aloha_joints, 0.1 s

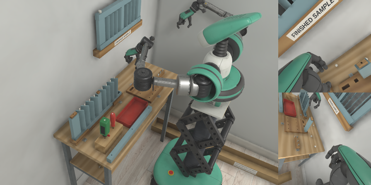R joints 86 96 -71 93 -61 77 131, 401 -479 317, 0 -1 -100, 70 71 0, 41, tips 16 9 116, 15 85 118, 6 43 74, -9 40 66, -21 39 59. L joints 91 29 -87 98 55 -79 71, 538 20 240, -2 -1 -100, -100 3 2, 34, tips 12 -22 124, 21 -71 125, 4 -71 125, -10 -40 67, -22 -39 60. Torso joints 328. Base. Camera -174 1272 1291, 34 -65 -68, -86 -50 6
[1.592, 0.504, -1.523, 1.719, 0.963, -1.373, 1.240, 0.35, 0.012, -0.022, 0.124, 0.021, -0.071, 0.125, 0.004, -0.071, 0.125, -0.010, -0.040, 0.067, -0.022, -0.039, 0.060, 1.499, 1.684, -1.233, 1.620, -1.067, 1.351, 2.284, 0.42, 0.016, 0.009, 0.116, 0.015, 0.085, 0.118, 0.006, 0.043, 0.074, -0.009, 0.040, 0.066, -0.021, 0.039, 0.059, 0.328, 0.000, 0.000, 0.000]

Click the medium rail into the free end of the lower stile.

[1.579, 0.342, -1.540, 1.628, 0.922, -1.403, 1.317, 0.35, 0.012, -0.022, 0.124, 0.021, -0.071, 0.125, 0.004, -0.071, 0.125, -0.010, -0.040, 0.067, -0.021, -0.039, 0.060, 1.495, 1.684, -1.238, 1.619, -1.065, 1.345, 2.280, 0.42, 0.015, 0.009, 0.116, 0.015, 0.085, 0.118, 0.006, 0.043, 0.074, -0.009, 0.041, 0.066, -0.021, 0.039, 0.059, 0.330, 0.000, 0.000, 0.000]
